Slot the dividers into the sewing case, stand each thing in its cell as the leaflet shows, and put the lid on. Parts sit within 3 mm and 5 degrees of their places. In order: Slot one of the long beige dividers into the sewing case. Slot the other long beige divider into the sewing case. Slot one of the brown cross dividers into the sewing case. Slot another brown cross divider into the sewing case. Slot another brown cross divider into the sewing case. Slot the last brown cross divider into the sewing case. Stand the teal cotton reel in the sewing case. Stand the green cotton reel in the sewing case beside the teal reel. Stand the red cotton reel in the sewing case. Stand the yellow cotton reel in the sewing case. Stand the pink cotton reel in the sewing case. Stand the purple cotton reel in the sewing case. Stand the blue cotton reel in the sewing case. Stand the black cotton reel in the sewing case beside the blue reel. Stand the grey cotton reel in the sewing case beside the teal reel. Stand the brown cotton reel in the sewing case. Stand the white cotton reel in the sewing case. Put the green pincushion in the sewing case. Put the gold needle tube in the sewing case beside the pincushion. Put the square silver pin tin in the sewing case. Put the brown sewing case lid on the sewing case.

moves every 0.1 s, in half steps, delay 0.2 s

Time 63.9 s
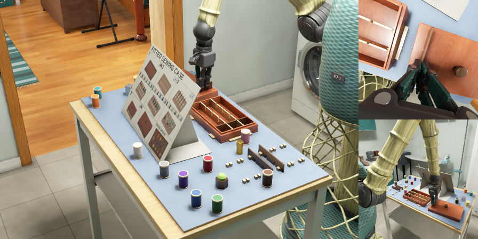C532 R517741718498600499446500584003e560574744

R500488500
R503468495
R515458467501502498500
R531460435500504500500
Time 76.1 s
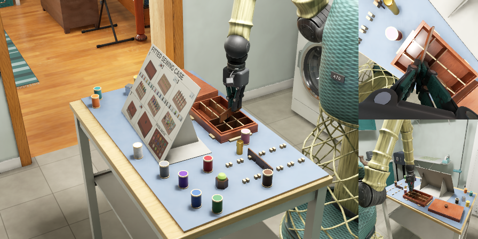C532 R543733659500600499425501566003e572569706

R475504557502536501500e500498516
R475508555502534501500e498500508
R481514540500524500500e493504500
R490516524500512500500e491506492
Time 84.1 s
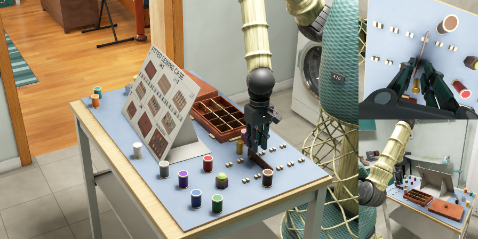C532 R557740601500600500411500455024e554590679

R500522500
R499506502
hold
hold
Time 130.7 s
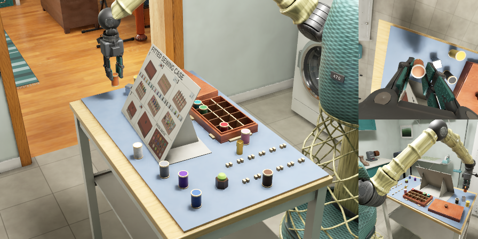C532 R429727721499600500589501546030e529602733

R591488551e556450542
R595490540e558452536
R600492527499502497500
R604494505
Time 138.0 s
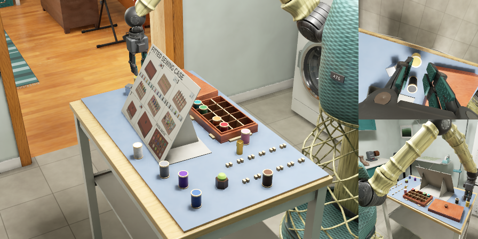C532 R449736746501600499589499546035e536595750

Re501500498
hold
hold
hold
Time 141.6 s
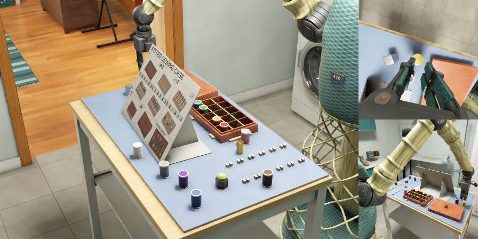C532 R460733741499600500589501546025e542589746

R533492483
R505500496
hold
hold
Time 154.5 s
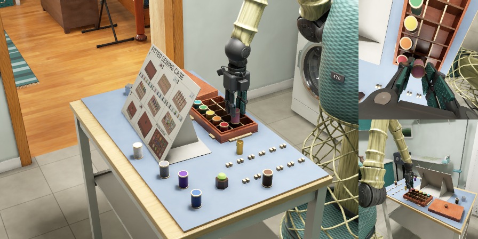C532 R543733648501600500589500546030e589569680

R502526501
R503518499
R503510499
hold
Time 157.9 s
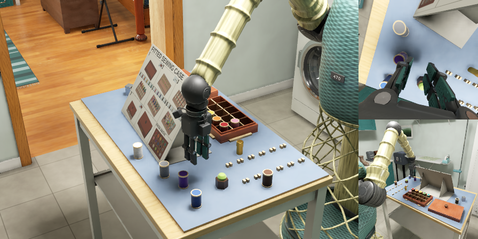C532 R504733579501600501580499559035e568602648

R480520486
R493514496
hold
hold
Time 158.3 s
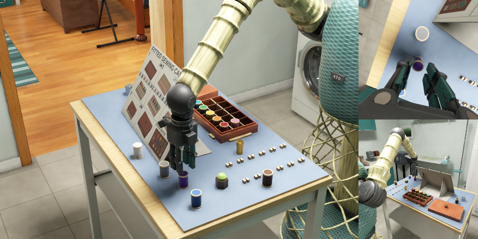C532 R495736572500600501579499561035e562611645

hold
hold
R502518501500500500511
R503534502
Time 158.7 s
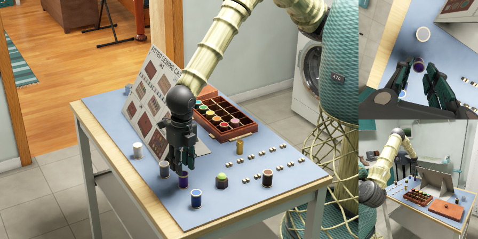C532 R494737572500600500579500561035e561611645

R504538500
R501526498
R500512500
hold
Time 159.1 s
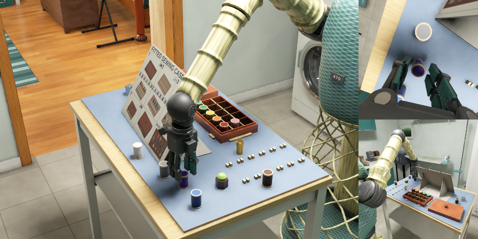C532 R495744572500600500579500561046e560614643

hold
hold
R503500499500500500481
hold
hold
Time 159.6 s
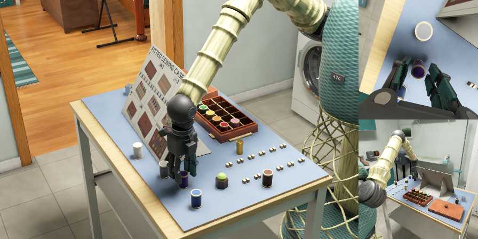C532 R495744572500600500579500561046e560615643

hold
hold
R500498500500500500496
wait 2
R500500500
R500488500
R500468500
R516460512
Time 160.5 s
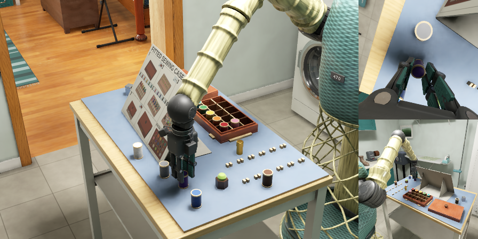C532 R495744572500600500579500561030e560615643

R544466535500502500500
R568476554500504500500
R579482563500504500500e546430532
R584484566501504498500e547432535
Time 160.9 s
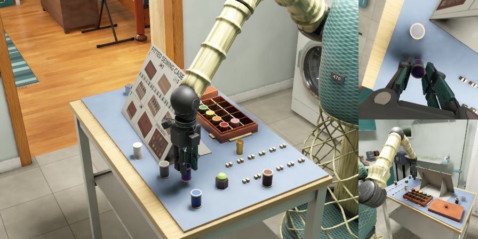C532 R499738575500600500580500560030e564608646

R586482567501506498500e550436534
R583482568501506498500
R580482573501506498500
R568482582501506498500
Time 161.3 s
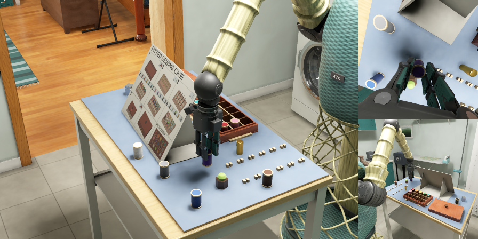C532 R517734589499600499582501557030e576592653

R551482591501506498500
R534484599501506498500
R521484605501506498500e508458565
R513486608501506498500e502462568
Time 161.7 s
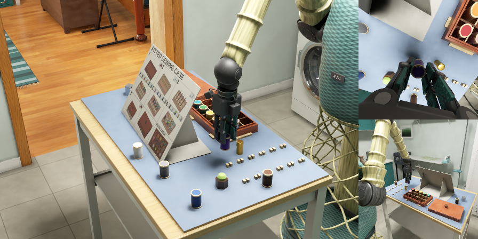C532 R532730606499600499584501554030e586580662

R508488609501506498500e501466566
R508490609e502470564
R507492606503504499500e501472561
R505498605502506501500
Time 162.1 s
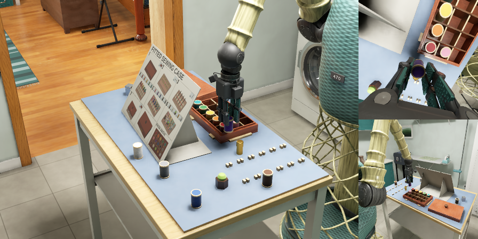C532 R536727630500600499587501550030e587571677

R508508600
R507526578501502498500
R503548541
R499560513
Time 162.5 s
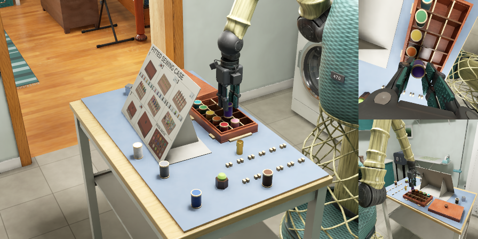C532 R538727653500600499588501547030e586566691

R500556500
R501542498
R502530501
R500518500
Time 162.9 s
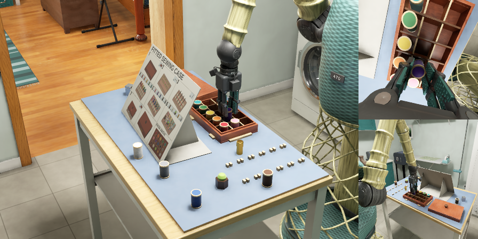C532 R538739658501600500588499547030e577571687

hold
R500500500
hold
hold
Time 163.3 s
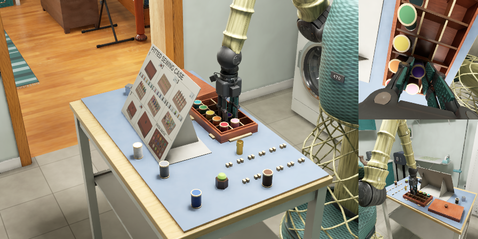C532 R538743658501600500589500547030e574574685

hold
R501500498500502500510
R500500500500502500505
R500500500
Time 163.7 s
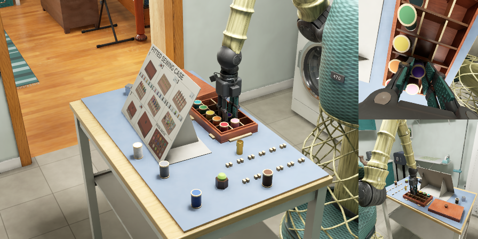C532 R538743658501600499588500547030e574574685

hold
hold
hold
R500478500
R500458496
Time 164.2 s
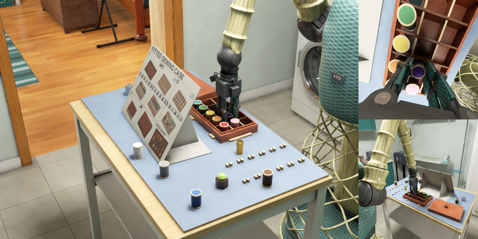C532 R538743658501600499589500546035e574574685

R501452470499498502500
R501462443e535490488
R498478417502496501500e524504468
R497490403e516514454
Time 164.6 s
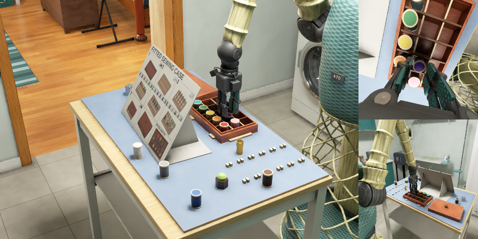C532 R538736656500600499589500546035e580570687

R497494398500496500500e513518447
R497494398498494499500
R494494399498494499500
R489496401500496500500
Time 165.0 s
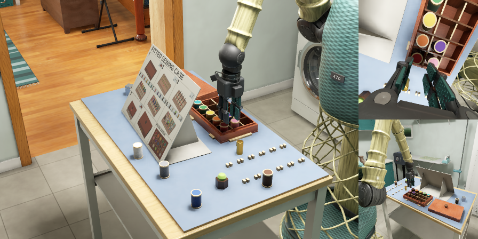C532 R537733636500600500587500549035e585572677

R482498401500496500500
R477498401500494500500
R469500403497494501500
R465500405497496501500
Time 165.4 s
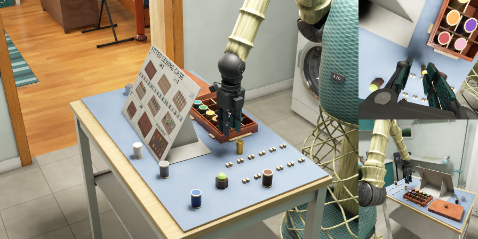C532 R535732614500600501585499552035e586578665

R460500407499496502500e476542458
R459502408499494502500e467546462
R455504411e451548473
R452504412500496500500e451554473
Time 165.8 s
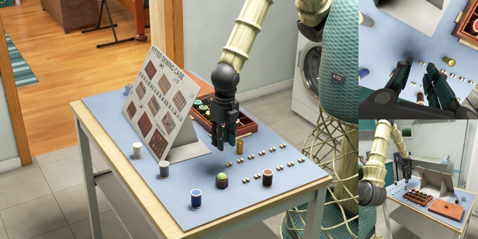C532 R527731593500600501583500555035e583587655

R452506412500496500500e463558464
R456506409497496501500e458562468
R456504409497496501500e450564475
R454504413499496502500e458570468
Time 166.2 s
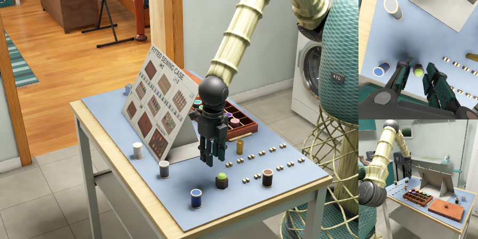C532 R517732573501600501581499558035e573599647

R459506420
R468512432499498502500
R480516456
R489520480497498501500
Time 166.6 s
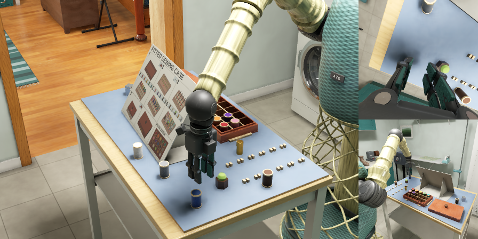C532 R507733554501600501580499560035e565615640

R494514494
hold
hold
hold
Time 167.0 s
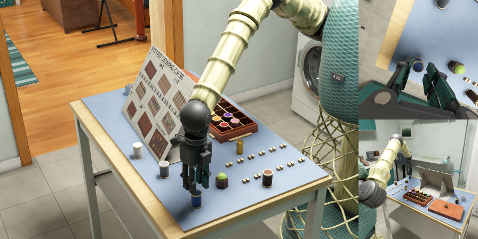C532 R504737548500600500579500561035e562622636

hold
R502518501500500500511
R503534499
R503538499e489520496
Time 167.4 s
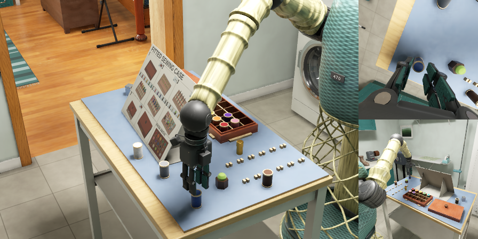C532 R504737548500600500579500561035e562622636

R500528500e485514503
R499512502e489508503
Re497502501
hold
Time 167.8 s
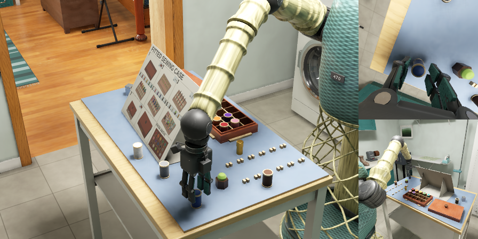C532 R504744548500600500579500561046e560626635

hold
R500500500500500500481
hold
hold
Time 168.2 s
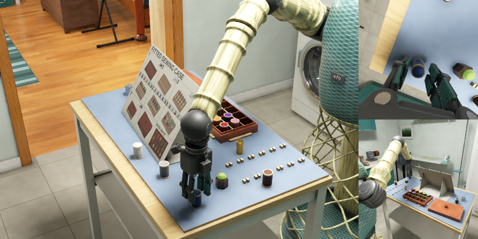C532 R504744548500600500579500561046e560626636

hold
hold
R502500501500500500496
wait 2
R500500500
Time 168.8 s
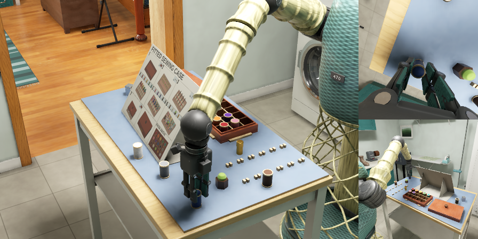C532 R504744548500600500579500561030e560626636

R500496500
R500480500
R501460505
R512456535
R523462567500502500500
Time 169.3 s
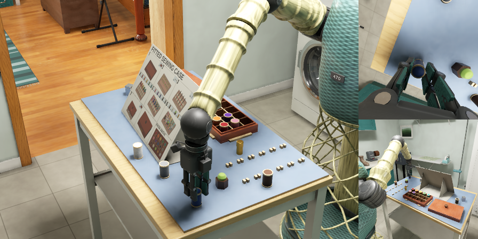C532 R504742548500600500579500561030e560625636

R531470590e514416555
R535474597501502498500e517416559
R542478599501504498500e522420557
R547478597e527426557
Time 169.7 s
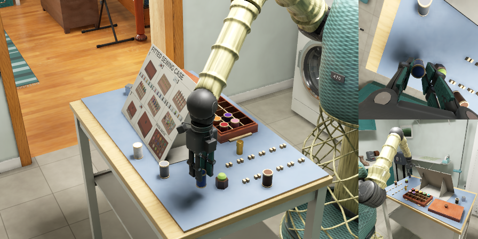C532 R510734563499600499580501560030e564610644

R553480596503504499500e530432555
R554482594503506499500
R552484593501506498500
R551486595501504498500
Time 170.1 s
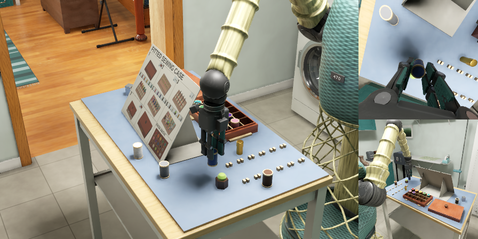C532 R520730584499600500582501558030e570593657

R547488597501504498500
R542490599501506498500e521454559
R530492603501508498500e514458564
R519494606501506498500e509464563
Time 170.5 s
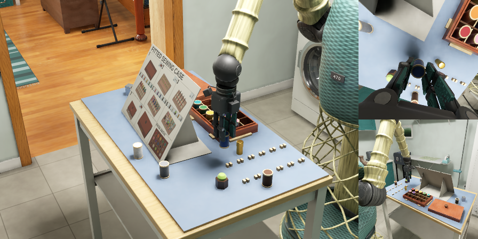C532 R531727605499600499584501555030e577581668

R509494607501506498500e505468563
R502496608501506498500e502472564
R496498609503506499500e497476563
R492500609502506501500
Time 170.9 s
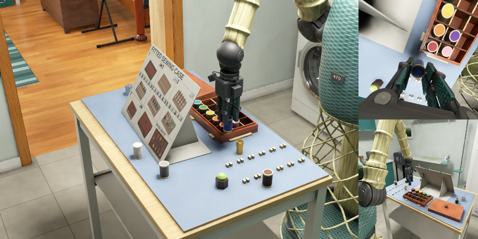C532 R535726628500600499586500550030e580572683

R490500608
R493502607502502501500
R493506603503504499500
R493516591
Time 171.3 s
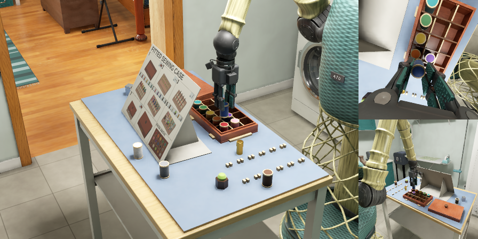C532 R533726652500600499588501548030e579567697

R495538560e469512514
R496558526
R499560506
R501550498
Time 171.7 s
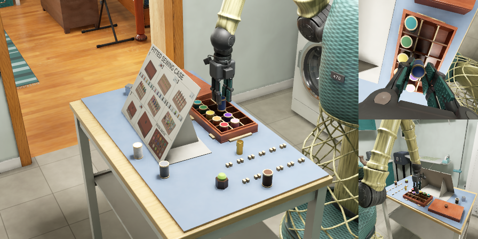C532 R533732669501600499589500546030e575567707

R503534499
R500524500
R500512500
R500504500
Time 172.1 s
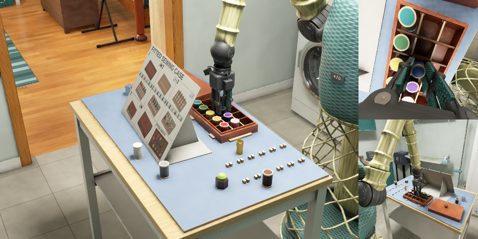C532 R533742669500600500589500546030e567573699

hold
hold
hold
R500500500500500500510
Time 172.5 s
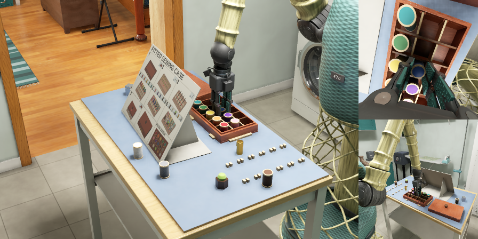C532 R532743669500600500589500546030e566574698

R500500500500500500505
hold
hold
hold
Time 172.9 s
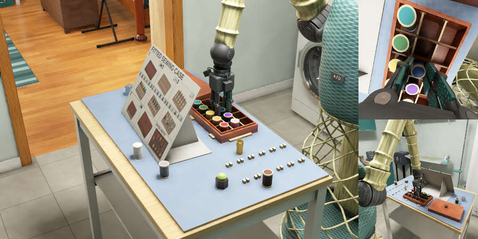C532 R532743669500600500589500546035e566574698

hold
R501478498
R499458502
R487448518499498502500
R473450538500494500500
R455466557500490500500e494490580
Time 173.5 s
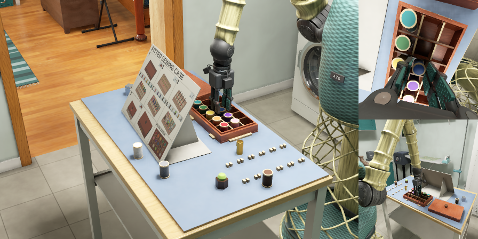C532 R532739669500600500589500546035e569571701

R441484572500486500500
R438492577501486498500
R438494577503486499500
R439496576502486501500e475512569
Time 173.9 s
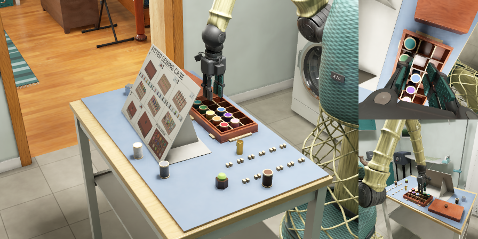C532 R523731681500600499585500552035e569568718

R436496576502486501500e473516573
R435500578502486501500e474518571
R435500578502484501500
R436500576502484501500
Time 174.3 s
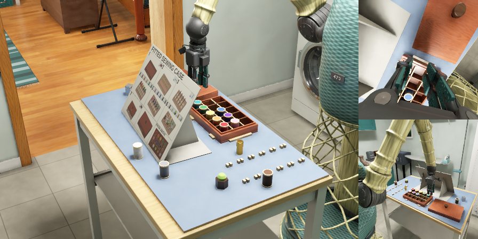C532 R510730698501600499579500561035e563571735

R435500575501486503500
R435502575502486501500e479528564
R431504573502484501500e478532566
R428504567502484501500e474536559
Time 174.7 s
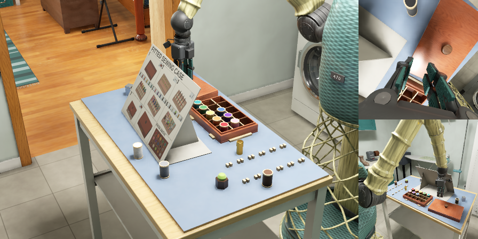C532 R495730715500600499572500570035e558576751

R423504559502486501500e471538550
R415504538502486501500e462542533
R410506514502484501500e455546518
R418512489501486503500e451542497
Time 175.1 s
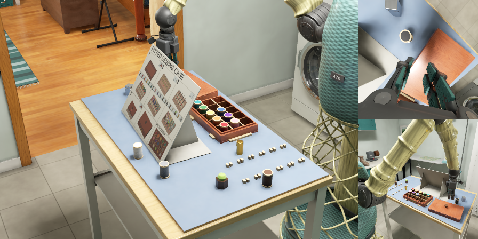C532 R480731730501600499563500577035e553585765

R435516473501490503500e454536484
R463522476501494503500
R486524485
R499516495499498502500
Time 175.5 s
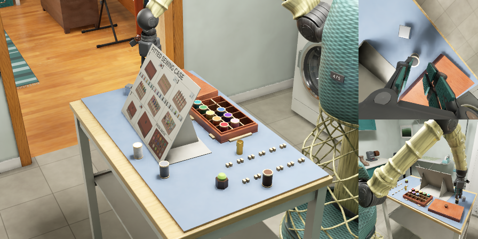C532 R462734730501600500555500583035e542594767

R502504497
R502498497500500500500
R501498498
hold
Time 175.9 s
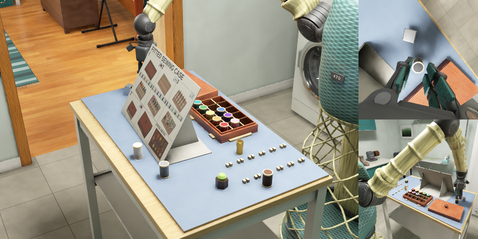C532 R460738728500600500554500584035e539597765

hold
hold
R503516499500500500511
R504532500
